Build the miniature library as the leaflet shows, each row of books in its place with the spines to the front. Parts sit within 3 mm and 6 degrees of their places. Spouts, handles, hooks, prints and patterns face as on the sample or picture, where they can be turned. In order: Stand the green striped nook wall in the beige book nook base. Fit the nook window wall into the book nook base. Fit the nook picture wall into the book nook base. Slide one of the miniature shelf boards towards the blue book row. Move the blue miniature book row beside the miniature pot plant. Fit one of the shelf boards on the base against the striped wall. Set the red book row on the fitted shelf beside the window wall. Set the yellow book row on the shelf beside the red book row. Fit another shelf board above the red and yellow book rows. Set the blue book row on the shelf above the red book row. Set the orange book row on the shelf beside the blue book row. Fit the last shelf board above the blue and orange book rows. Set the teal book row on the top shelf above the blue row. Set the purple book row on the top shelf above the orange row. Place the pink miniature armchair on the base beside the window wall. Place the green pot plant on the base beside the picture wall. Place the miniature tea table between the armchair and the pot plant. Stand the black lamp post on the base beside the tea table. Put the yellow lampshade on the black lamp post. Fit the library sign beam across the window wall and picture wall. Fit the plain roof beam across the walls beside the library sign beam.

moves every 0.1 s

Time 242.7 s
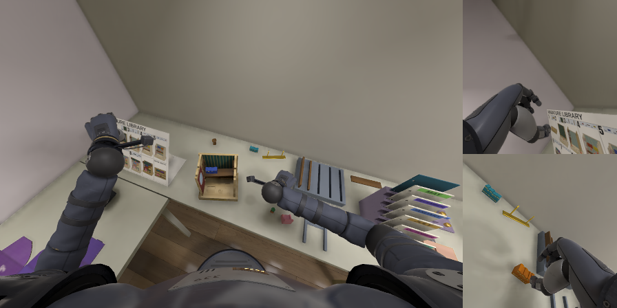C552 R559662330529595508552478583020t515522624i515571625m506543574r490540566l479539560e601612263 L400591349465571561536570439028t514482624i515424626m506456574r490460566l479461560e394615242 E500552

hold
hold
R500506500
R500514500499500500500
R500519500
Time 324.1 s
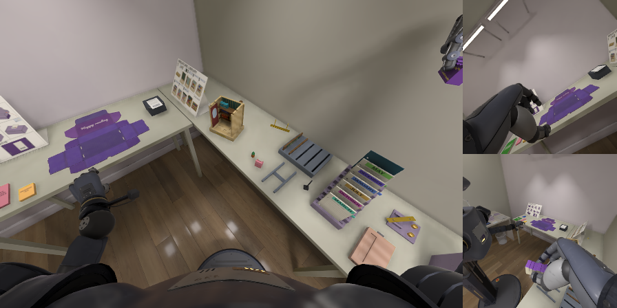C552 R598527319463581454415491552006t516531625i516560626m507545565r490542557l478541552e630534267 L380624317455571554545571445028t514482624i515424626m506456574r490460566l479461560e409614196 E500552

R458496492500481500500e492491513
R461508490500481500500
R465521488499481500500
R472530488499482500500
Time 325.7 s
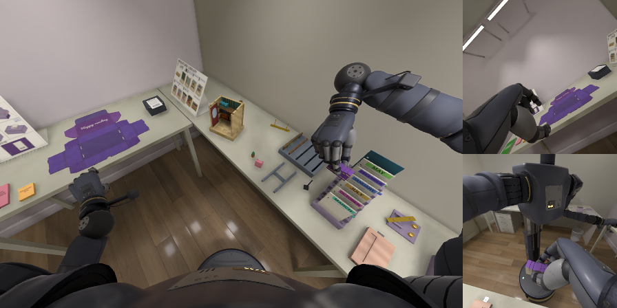C552 R568582300530580448419492441006t516531625i516560626m507545565r490542557l478541552e622550283 L380623317455571554545571445028t514482624i515424626m506456574r490460566l479461560e409614197 E500552

R494542490501481500500
R494538491501483500500e490510511
R495531492500486500500t500509498i501490497e490502511
R496522494501490500500e493498508
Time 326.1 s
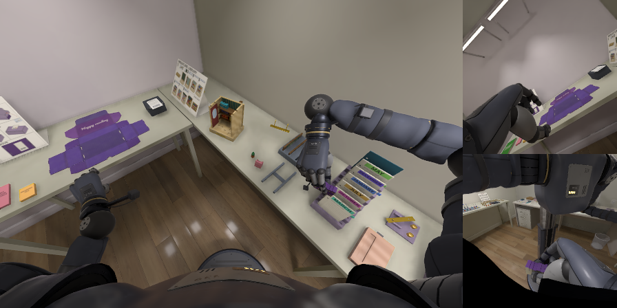C552 R566598297541580457435492424006t516531625i516560626m507545565r490542557l478541552e618555288 L380624317455571554545571445028t514482624i515424626m506456574r490460566l479461560e409614196 E500552

R498513496501494500500e495497506
R499506499e498496503
hold
hold
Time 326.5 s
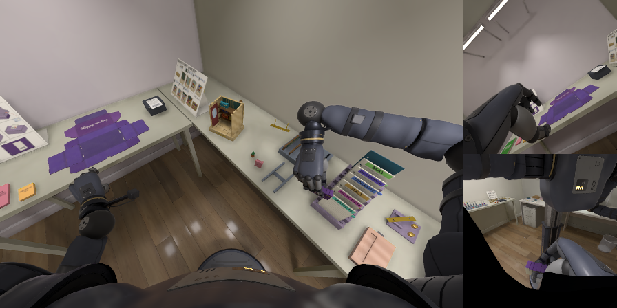C552 R566603296544581461441493419007t515530625i515560626m507545565r490542557l478541552e616553290 L380623317455571554545571445028t514482624i515424626m506456574r490460566l479461560e409614196 E500552

hold
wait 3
R501500499
hold
hold
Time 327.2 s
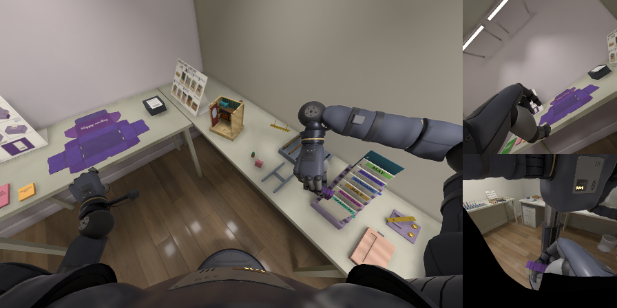C552 R566603296544581461441493419007t515530625i515560626m507545565r490542557l478541552e617553290 L380623317455571554545571445028t514482624i515424626m506456574r490460566l479461560e409614196 E500552

hold
B500500500
B504500503
B510500509
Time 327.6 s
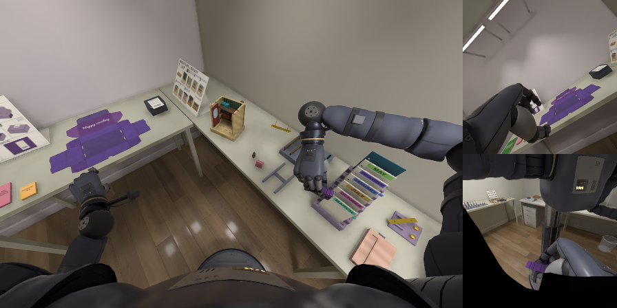C552 R566603296544581461441493419007t515530625i515560626m507545565r490542557l478541552e617553289 L380623317455571554545571446028t514482624i515424626m506456574r490460566l479461560e408614197 E500552

B517500513
B524500515
B531500518
B537500522
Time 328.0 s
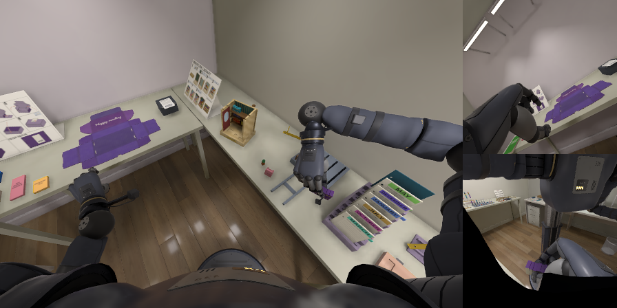C552 R566603296544581461441493419007t515530625i515560626m507545565r490542557l478541552e617553287 L380623317455571554545571446028t514482624i515424626m506456574r490460566l479461560e408614196 E500552

B543500527
L499500500 B549500533
R499500502 B554500539
B558501545
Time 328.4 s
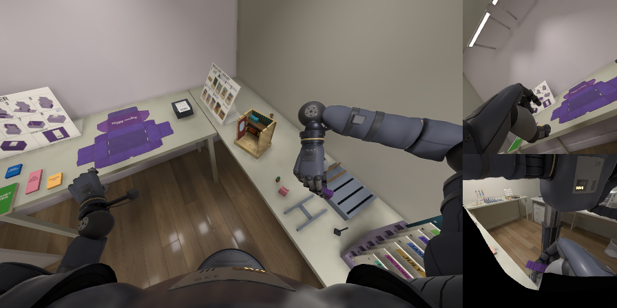C552 R566603296544581461441493420007t515530625i515560626m507545565r490542557l478541552e618553285 L380623317455571554545571445028t514482624i515424626m506456574r490460566l479461560e408613195 E500552

B562501551
L499501500 B565502555
B568502558
B570503561
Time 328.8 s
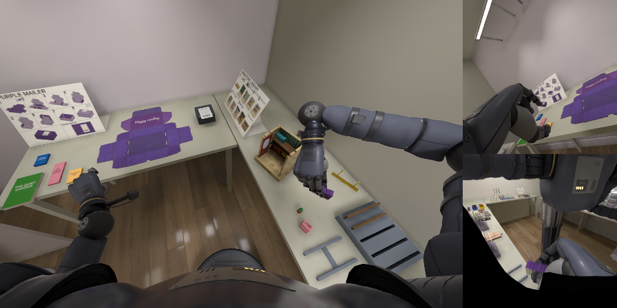C552 R566603296544581461441493420007t515530625i515560626m507545565r490542557l478541552e618553284 L380623316455571554545571445028t514482624i515424626m506456574r490460566l479461560e408613194 E500552

B571503563
R498500501 B572503564
B573503563
R499499500500499500500 B572504564
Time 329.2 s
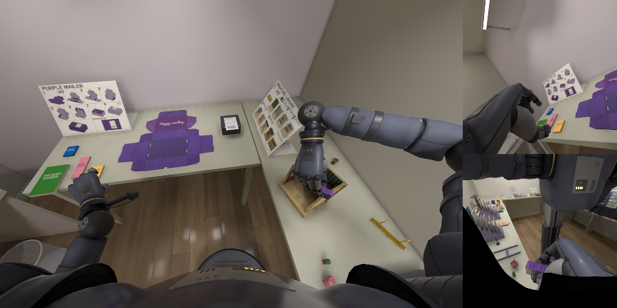C552 R565603296544581461441493420007t515530625i515560626m507545565r490542557l478541552e616553290 L380623316455571554545571445028t514482624i515424626m506456574r490460566l479461560e408613196 E500552

B570504563
B568503560
B566503556
B563503556
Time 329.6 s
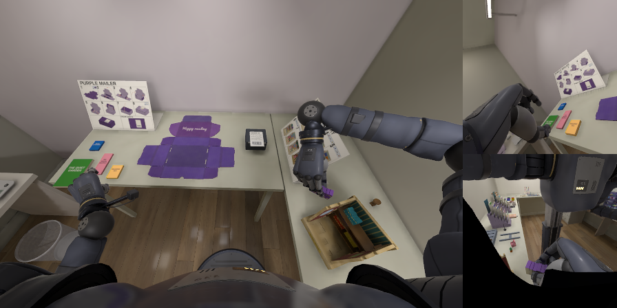C552 R566603296544581461442493419007t515530625i515560626m507545565r490542557l478541552e618553284 L380623316455571554545570445028t514482624i515424626m506456574r490460566l479461560e408613194 E500552

B559503552
B554503547
B549502542
B544502537
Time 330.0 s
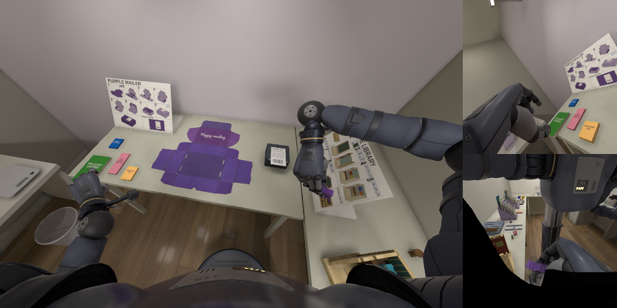C553 R566603296544581461442493419007t515530625i515560626m507545565r490542557l478541552e616553289 L380624316455571554545570445028t514482624i515424626m506456574r490460566l479461560e409613195 E500552

R500500497 L500499499 B538502532
B532501527
B525501520
R501499498 B518501515
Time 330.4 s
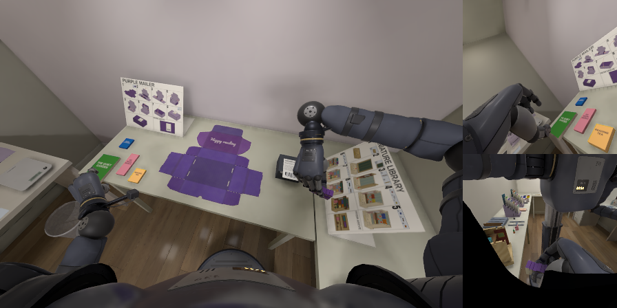C553 R566603296544581461442493419007t515530625i515560626m507545565r490542557l478541552e617553287 L380624316455571554545570445028t514482624i515424626m506456574r490460566l479461560e408613195 E500552

R501499497500501500500 L501499498 B511501510
hold
B500501499
B500501493
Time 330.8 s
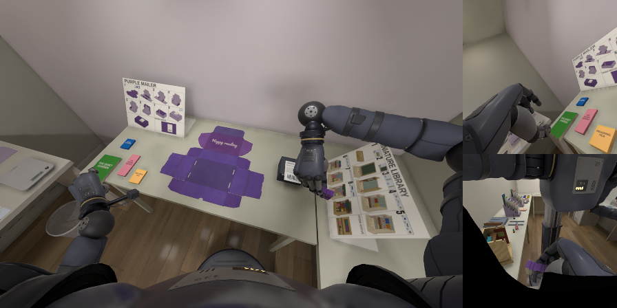C552 R566603296544581460441493420007t515530625i515560626m507545565r490542557l478541552e616553290 L380623317455571554545571445028t514482624i515424626m506456574r490460566l479461560e409614196 E500552

B500501485
B500501476
R501500501 L501500502 B500501468
B500501462
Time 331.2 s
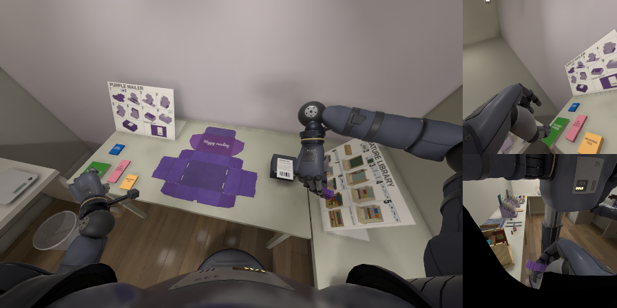C552 R566603296544581460441493420007t515530625i515560626m507545565r490542557l478541552e616553291 L380623317455571554545571445028t514482624i515424626m506456574r490460566l479461560e409614195 E500552

B500501455
B500501449
L501500500 B500501443
R501500500 B500501438
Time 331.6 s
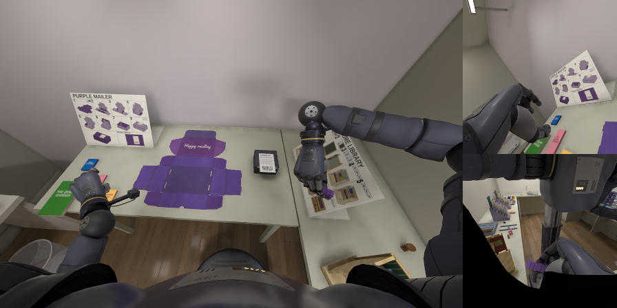C552 R566603296544581460441493420007t515530625i515560626m507545565r490542557l478541552e615553292 L380623317455571554545570445028t514482624i515424626m506456574r490460566l479461560e409614195 E500552

R501500499 B501501433
B501501429
L500500500 B501501425
L500500501 B500501422
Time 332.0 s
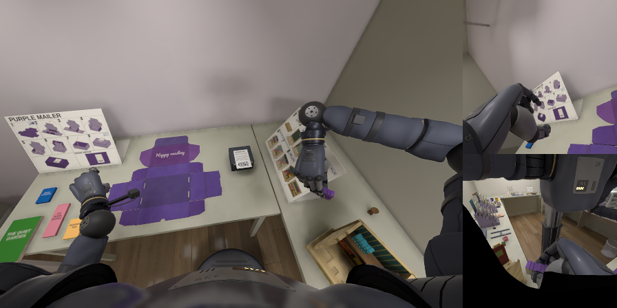C552 R566603296544581460441493420007t515530625i515560626m507545565r490542557l478541552e615553293 L380623317455571554545570445028t514482624i515424626m506456574r490460566l479461560e409614194 E500552

B500501419
B501501417
B501501416
B501501415
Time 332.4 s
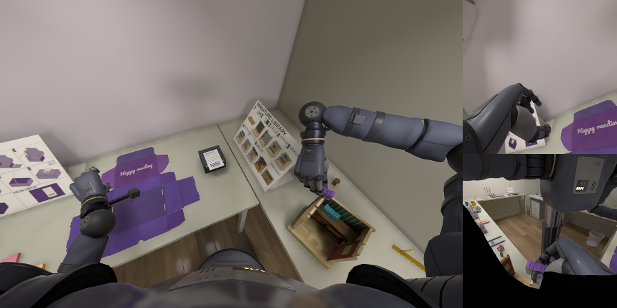C552 R566603296544581460441493420007t515530625i515560626m507545565r490542557l478541552e614553293 L380623317455571554545570445028t514482624i515424626m506456574r490460566l479461560e409614194 E500552

B501501415
B501501416
B501501417
B501501419
